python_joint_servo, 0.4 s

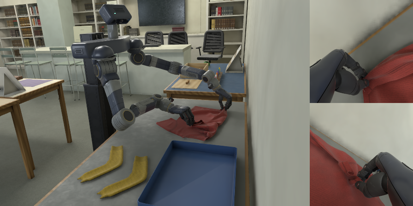R joints 36 40 -106 101 -32 -83 90, 515 -74 38, 55 -10 -83, 82 -15 56, 0, tips 15 39 124, 21 50 125, 7 50 126, -12 47 122, -28 49 109. L joints 35 69 -85 60 50 -52 34, 678 226 28, 0 0 -100, -100 -1 0, 2, tips 16 -34 125, 22 -51 126, 8 -51 126, -13 -47 121, -27 -49 109. Torso joints 548. Base. Camera 766 -1325 599, -33 89 -32, 94 33 -5
right.servo_j([0.629, 0.706, -1.854, 1.760, -0.567, -1.455, 1.571])
right.gripper.move(0.000)
right.move_thumb(0.015, 0.039, 0.124)
right.move_index(0.021, 0.050, 0.125)
right.move_middle(0.007, 0.050, 0.126)
right.move_ring(-0.012, 0.047, 0.122)
right.move_little(-0.028, 0.049, 0.109)
left.servo_j([0.602, 1.210, -1.478, 1.044, 0.870, -0.899, 0.587])
left.gripper.move(0.002)
left.move_thumb(0.016, -0.034, 0.125)
left.move_index(0.022, -0.051, 0.126)
left.move_middle(0.008, -0.051, 0.126)
left.move_ring(-0.013, -0.047, 0.121)
left.move_little(-0.027, -0.049, 0.109)
torso.move(0.548)
base.move(0.000, 0.000, 0.000)

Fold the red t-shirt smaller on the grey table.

right.servo_j([0.631, 0.701, -1.860, 1.763, -0.573, -1.460, 1.573])
right.gripper.move(0.028)
right.move_thumb(0.015, 0.023, 0.124)
right.move_index(0.021, 0.069, 0.126)
right.move_middle(0.004, 0.070, 0.125)
right.move_ring(-0.012, 0.066, 0.122)
right.move_little(-0.028, 0.072, 0.110)
left.servo_j([0.602, 1.210, -1.478, 1.042, 0.871, -0.899, 0.585])
left.gripper.move(0.027)
left.move_thumb(0.015, -0.024, 0.124)
left.move_index(0.021, -0.070, 0.126)
left.move_middle(0.004, -0.068, 0.125)
left.move_ring(-0.013, -0.070, 0.122)
left.move_little(-0.028, -0.068, 0.110)
